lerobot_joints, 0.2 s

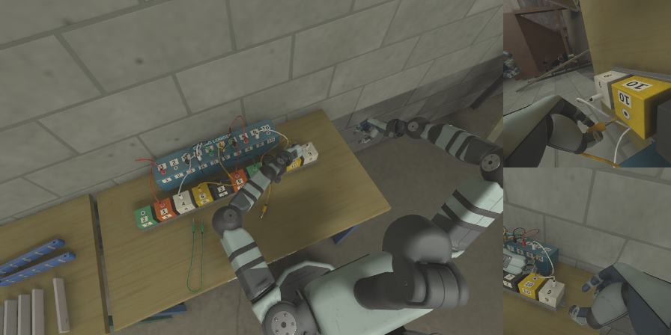R joints 165 26 -26 110 -30 -18 0, 506 -305 1068, 7 57 -82, 99 -13 -1, 16, tips 12 19 104, 13 59 105, 5 36 62, -8 34 56. L joints 97 13 69 79 12 6 -140, 632 -96 940, 78 -14 -61, 17 98 -1, 3, tips 15 -29 104, 13 -50 105, 6 -38 52, -8 -37 47. Torso joints 701. Base. Camera 119 223 1915, 45 -12 -89, -37 -93 -6
{"right_j1.pos": 164.6, "right_j2.pos": 26.0, "right_j3.pos": -25.7, "right_j4.pos": 110.2, "right_j5.pos": -29.7, "right_j6.pos": -18.1, "right_j7.pos": -0.3, "right_grip.pos": 19, "right_thumb_x.pos": 12.4, "right_thumb_y.pos": 19.4, "right_thumb_z.pos": 104.0, "right_index_x.pos": 12.6, "right_index_y.pos": 59.1, "right_index_z.pos": 105.0, "right_middle_x.pos": 5.2, "right_middle_y.pos": 36.1, "right_middle_z.pos": 62.2, "right_ring_x.pos": -8.2, "right_ring_y.pos": 34.1, "right_ring_z.pos": 55.6, "left_j1.pos": 96.7, "left_j2.pos": 13.4, "left_j3.pos": 68.9, "left_j4.pos": 79.0, "left_j5.pos": 12.5, "left_j6.pos": 5.6, "left_j7.pos": -139.8, "left_grip.pos": 3, "left_thumb_x.pos": 14.7, "left_thumb_y.pos": -29.0, "left_thumb_z.pos": 104.4, "left_index_x.pos": 13.0, "left_index_y.pos": -50.4, "left_index_z.pos": 105.4, "left_middle_x.pos": 5.8, "left_middle_y.pos": -38.0, "left_middle_z.pos": 52.3, "left_ring_x.pos": -8.4, "left_ring_y.pos": -36.6, "left_ring_z.pos": 46.5, "t1.pos": 701.2, "forward.pos": 0.0, "left.pos": 0.0, "turn_left.pos": 0.0}

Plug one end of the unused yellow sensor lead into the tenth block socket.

{"right_j1.pos": 164.6, "right_j2.pos": 26.1, "right_j3.pos": -25.7, "right_j4.pos": 110.2, "right_j5.pos": -29.7, "right_j6.pos": -18.1, "right_j7.pos": -0.3, "right_grip.pos": 19, "right_thumb_x.pos": 12.2, "right_thumb_y.pos": 19.4, "right_thumb_z.pos": 104.1, "right_index_x.pos": 13.0, "right_index_y.pos": 58.9, "right_index_z.pos": 105.1, "right_middle_x.pos": 5.1, "right_middle_y.pos": 36.0, "right_middle_z.pos": 61.6, "right_ring_x.pos": -8.2, "right_ring_y.pos": 34.1, "right_ring_z.pos": 55.7, "left_j1.pos": 98.2, "left_j2.pos": 10.5, "left_j3.pos": 68.6, "left_j4.pos": 77.5, "left_j5.pos": 17.8, "left_j6.pos": 5.7, "left_j7.pos": -139.1, "left_grip.pos": 0, "left_thumb_x.pos": 15.2, "left_thumb_y.pos": -39.2, "left_thumb_z.pos": 101.3, "left_index_x.pos": 14.2, "left_index_y.pos": -40.8, "left_index_z.pos": 102.3, "left_middle_x.pos": 5.8, "left_middle_y.pos": -38.0, "left_middle_z.pos": 52.2, "left_ring_x.pos": -8.3, "left_ring_y.pos": -36.1, "left_ring_z.pos": 47.0, "t1.pos": 701.4, "forward.pos": 0.0, "left.pos": 0.2, "turn_left.pos": 0.0}
